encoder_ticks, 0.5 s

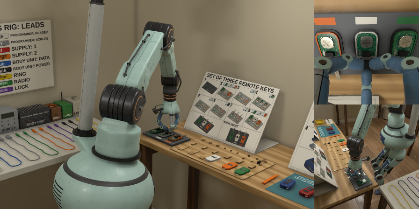R joints -48 51 81 -8 42 -24, 373 445 26, 1 0 -100, 22 98 1, 11, tips 0 -13 132, 12 7 133, -12 7 133. Torso joints 287. Base. Camera -509 -1327 770, 40 87 -30, 91 -41 2
1499,2631,2974,1957,2531,1779,11,0,-13,132,12,7,133,-12,7,133,287,0,0,2048

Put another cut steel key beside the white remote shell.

1502,2643,2971,1956,2522,1778,0,0,-11,131,9,5,131,-9,5,131,287,0,0,2048
